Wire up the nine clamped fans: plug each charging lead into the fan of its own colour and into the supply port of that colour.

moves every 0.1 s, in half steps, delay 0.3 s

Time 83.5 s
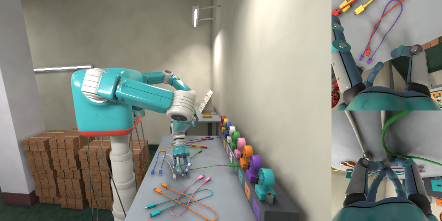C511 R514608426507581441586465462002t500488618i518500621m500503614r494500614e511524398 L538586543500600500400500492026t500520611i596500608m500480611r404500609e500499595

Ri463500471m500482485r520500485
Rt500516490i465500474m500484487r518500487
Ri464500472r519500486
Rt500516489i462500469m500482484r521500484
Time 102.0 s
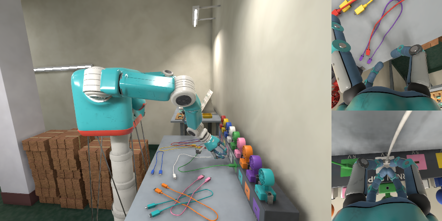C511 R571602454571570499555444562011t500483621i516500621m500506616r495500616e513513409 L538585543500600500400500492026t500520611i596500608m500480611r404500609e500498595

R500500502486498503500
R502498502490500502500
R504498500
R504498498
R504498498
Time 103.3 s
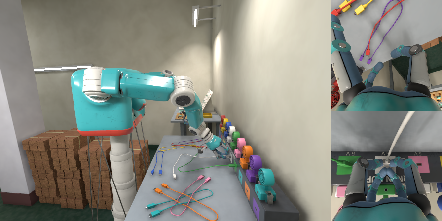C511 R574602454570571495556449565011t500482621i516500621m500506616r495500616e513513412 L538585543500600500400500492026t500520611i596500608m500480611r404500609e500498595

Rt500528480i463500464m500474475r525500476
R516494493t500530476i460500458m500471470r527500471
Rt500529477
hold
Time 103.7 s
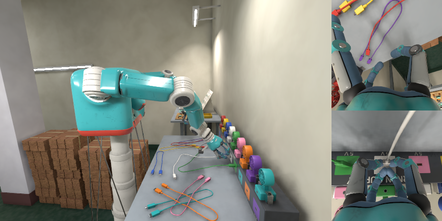C511 R575603454569572495556450565009t500483620i515500620m500506615r496500615e512514412 L538585543500600500400500492026t500520611i596500608m500480611r404500609e500498595

Rt500529478
hold
hold
R512496493497500488500e500506508
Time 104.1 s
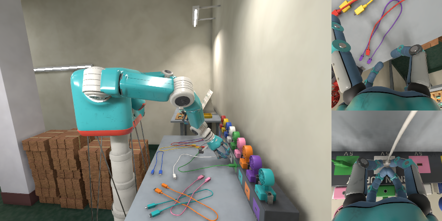C511 R575603454569572495557450565008t500484619i515500620m500505615r496500615e512514412 L538585543500600500400500492026t500520611i596500608m500480611r404500609e500498595

R512496493497500478500e498512510
R516494491495502470500e495520512
R522492491495502466500
R526492491495502468500
R526490491497502474500t500529477i460500460
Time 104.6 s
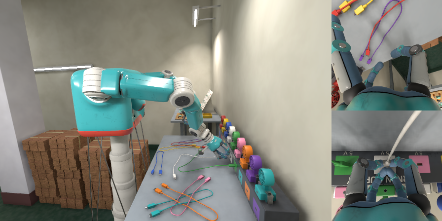C511 R575603454574567495553447566008t500484619i515500620m500505615r496500615e512515413 L538585543500600500400500492026t500520611i596500608m500480611r404500609e499499595

R522490493497500484500
hold
R524490493
hold
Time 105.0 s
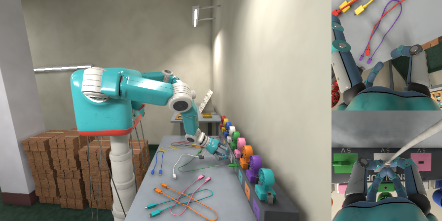C511 R575603454585552493543439567008t500484619i515500620m500505615r496500615e511520415 L538585543500600500400500492026t500520611i596500608m500480611r404500609e500499595

R522490493
R514484493
R506480492
R510480492i460500459
R518482491
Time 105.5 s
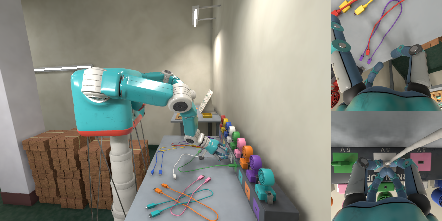C511 R575603454586551493542439568008t500484619i515500620m500505615r496500615e511520415 L538585543500600500400500492026t500520611i596500608m500480611r404500609e500499595

R522484491i460500457
R524486491
hold
hold
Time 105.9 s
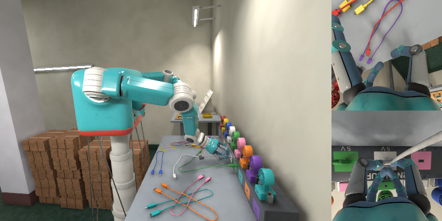C511 R575602454586551494541439568008t500484619i516500621m500505615r496500615e511520414 L538585543500600500400500492026t500520611i596500608m500480611r404500609e500499595

R508492496t500524484i466500471m500477479r522500480
R496498500t500509496i486500493m500491494r509500494
R494500500t500499500i501500500m500501500r499500500e498504510
Rt500498500i502500500m500502500r498500500
Rt500497500i503500500m500502500r497500500
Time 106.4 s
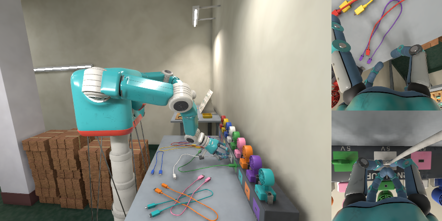C511 R575602454586551494541439568008t500484619i516500621m500505615r496500615e511520414 L538585543500600500400500492026t500520611i596500608m500480611r404500609e500499595

Rt500497500i503500500m500502500r497500500
Rr498500500
hold
Rt500501500
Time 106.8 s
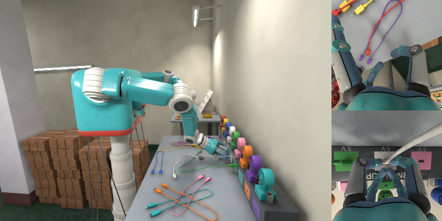C511 R575602454587549493540439568015t500480620i519500621m500509616r493500616e511520416 L538586543500600500400500492026t500520611i596500608m500480611r404500609e500499595

R498496500t500499501i503500501m500509504r490500504
Rt500497502i505500501m500512505r486500506
Rt500496502i505500501m500513505r486500506
Rt500496502i504500501m500510504r489500504
R498496500t500496501i503500501m500508502r492500502
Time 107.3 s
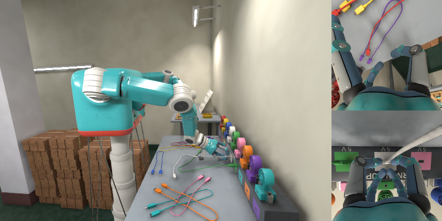C511 R575602454587549493541439568019t500479621i521500622m500511617r490500616e511520416 L538585543500600500400500492026t500520611i596500608m500480611r404500609e499499595

R494496500500500506500
R490496500502500510500i502500500r496500501
R492496500502500508500
hold
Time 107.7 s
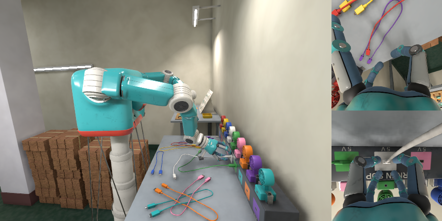C511 R574602454587550493541439568039t500473623i526500623m500526623r475500622e511519415 L538586543500600500400500492026t500520611i596500608m500480611r404500609e499499595

hold
Rt500503500i497500500m500498500r503500500
R498498500t500510496i486500495m500486495r514500495
Rt500502500i497500500m500498500r502500500
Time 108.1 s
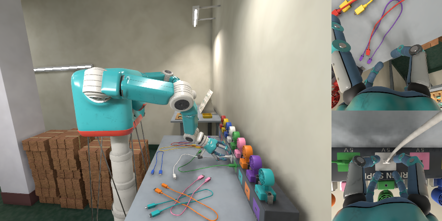C511 R573602454584554493544440567042t500472623i528500623m500528623r472500623e511518414 L538586543500600500400500492026t500520611i596500608m500480611r404500609e499499595

Rt500511495i484500493m500484493r517500493
Rt500499502i502500502m500502502r498500502
Rt500501502i500500502m500500502r500500502
Rt500494503i507500503m500503504r498500504
Rm500499502
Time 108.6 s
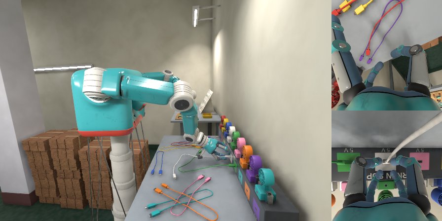C511 R573602454584554493544440567023t500481620i518500620m500517620r483500620e511518414 L538586543500600500400500492026t500520611i596500608m500480611r404500609e499499595

Rt500503499i497500499m500498499r503500499
Rt500521490i474500486m500477486r524500485
Rt500504500i498500500m500498500r501500500
Rt500500501i500500501m500501501r500500501
